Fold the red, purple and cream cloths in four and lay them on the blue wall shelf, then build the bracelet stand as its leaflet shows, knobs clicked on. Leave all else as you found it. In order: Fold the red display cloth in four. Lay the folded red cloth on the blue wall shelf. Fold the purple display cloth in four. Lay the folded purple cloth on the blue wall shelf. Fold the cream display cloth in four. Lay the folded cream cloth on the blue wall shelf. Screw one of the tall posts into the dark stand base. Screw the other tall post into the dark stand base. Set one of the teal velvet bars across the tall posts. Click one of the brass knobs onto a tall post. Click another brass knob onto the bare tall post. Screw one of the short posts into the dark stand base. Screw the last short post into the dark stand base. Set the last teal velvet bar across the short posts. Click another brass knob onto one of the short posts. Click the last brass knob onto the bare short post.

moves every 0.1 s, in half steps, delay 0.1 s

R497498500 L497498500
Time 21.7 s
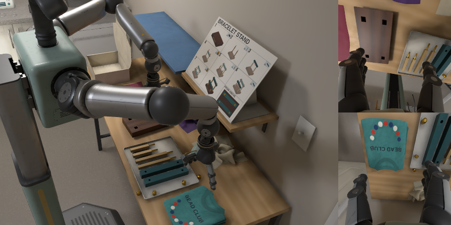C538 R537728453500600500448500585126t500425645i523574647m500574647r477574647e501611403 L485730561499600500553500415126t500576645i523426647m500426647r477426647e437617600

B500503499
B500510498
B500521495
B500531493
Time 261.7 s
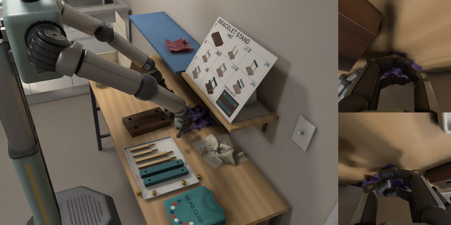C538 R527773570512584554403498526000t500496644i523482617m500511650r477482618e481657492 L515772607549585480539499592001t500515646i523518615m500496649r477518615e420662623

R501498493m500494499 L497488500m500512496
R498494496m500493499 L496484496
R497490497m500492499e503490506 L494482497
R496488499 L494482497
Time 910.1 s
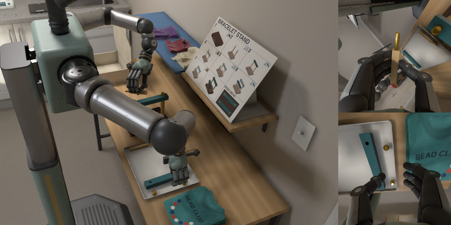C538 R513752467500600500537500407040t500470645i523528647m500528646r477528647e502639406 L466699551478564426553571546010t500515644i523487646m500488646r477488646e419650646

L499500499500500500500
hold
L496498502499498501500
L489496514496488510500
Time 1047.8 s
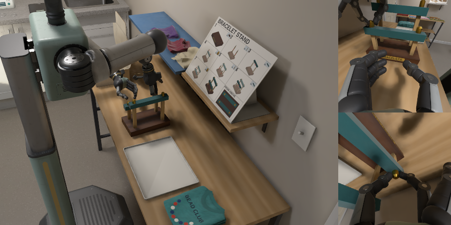C538 R485740601522598502512496599012t500486645i523602630m500517646r477602630e488633538 L451754616556526421419500442036t500528644i523474647m500474646r477474646e359671662

R499494499
R499494499
hold
hold
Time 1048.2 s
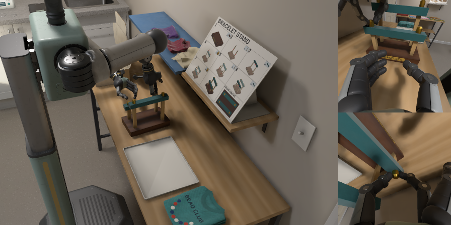C538 R485740601522598502512496599013t500486645i523602630m500517646r477602630e488633538 L451754616556526421419500442036t500528644i523474647m500474646r477474646e359671662

hold
R500498497
R500500497
hold
R497502497
R497502497
R500502497
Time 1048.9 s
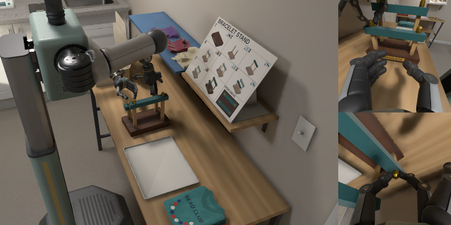C538 R485740601522598502512496599012t500486645i523602630m500517646r477602630e488633538 L451754616556526421419500442036t500528644i523474647m500474646r477474646e359671662

R500502497
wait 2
Rt500493499m500504499
Rt500495498
Rt500495498m500504499
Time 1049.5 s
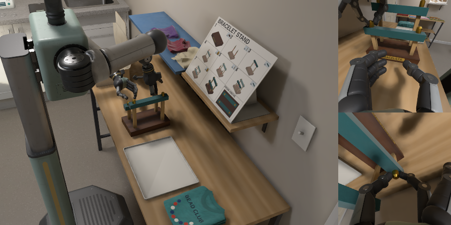C538 R485740601522598502512496599014t500486645i523602630m500517645r477602630e488633538 L450754616556526421419500442036t500528644i523474647m500474646r477474646e359671662

Rt500493499m500506500
Rt500492501m500504501
Rt500494502m500502502
hold
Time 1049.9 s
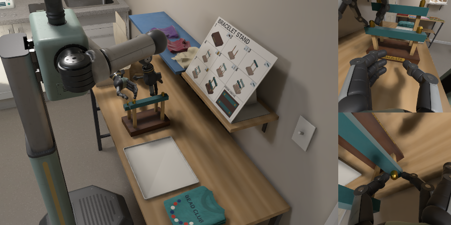C538 R485741601522598502512496599027t500478643i523602630m500523645r477602630e488634538 L451754616556526421419500442036t500528644i523474647m500474646r477474646e359671662

Rt500499501m500499501
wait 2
R498492496
R497484497
R497470497
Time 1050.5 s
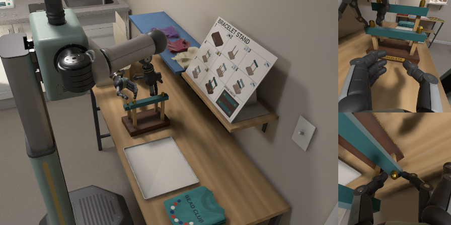C538 R485740600522598502512496599030t500475645i523602630m500523647r477602630e488633538 L451754616556526421419500442036t500528644i523474647m500474646r477474646e359671662

R494458495
R486448489e500466497
R473442485e498458496
R461442480e493448499
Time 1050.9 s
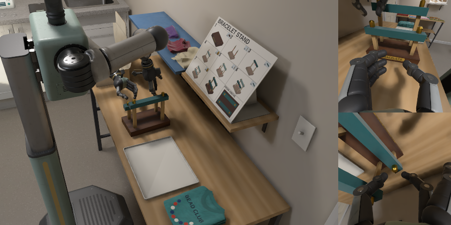C538 R484732600522598502512496599030t500475645i523602630m500523647r477602630e489628536 L451754616556526421419500442036t500528644i523474647m500474646r477474646e359671662

R454446473500498500500e490438496
R459446462499490501500e494430486
R469448451497484503500e503432470
R478454441499480504500
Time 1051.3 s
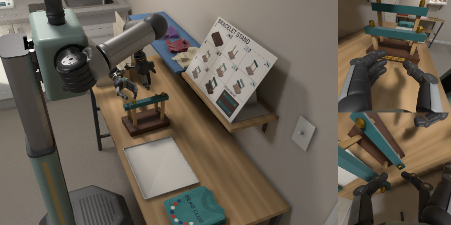C538 R475720595521598503508496600030t500475645i523602630m500523647r477602630e488615534 L450754616556526421419500442036t500528644i523474647m500474646r477474646e359671662

R488466434499478504500
R499480436499482504500
R505492436499486504500
R509498435496488504500
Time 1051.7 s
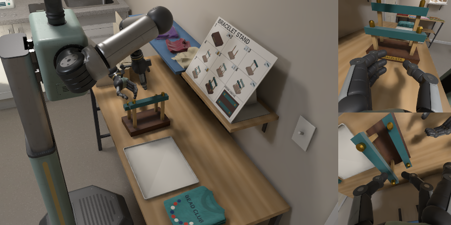C538 R473712582519598506493496600030t500475645i523602630m500523647r477602630e493606523 L451754616556526421419500442036t500528644i523474647m500474646r477474646e359671662

R513498430496488504500e528490444
R516500427497488503500e529490437
R519500424499488504500e528494430
R520498423497488506500
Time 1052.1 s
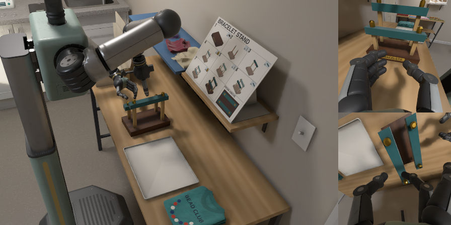C538 R476712568515599506484497599030t500475645i523602630m500523647r477602630e500604510 L451754616556526421419500442036t500528644i523474647m500474646r477474646e359671662

R522498427496488504500
R511500453
hold
R499498499500500500500
